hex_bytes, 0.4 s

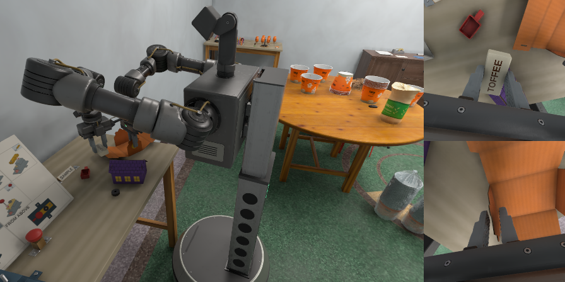R -348 653 973, 0 100 0, -74 0 68, 17. L -435 575 819, 0 100 0, 67 0 74, 33. Base. Camera 712, 2 54 84, 100 -4 0

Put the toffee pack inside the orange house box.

8027F5776800800800C6F800800800800800800B84800800800
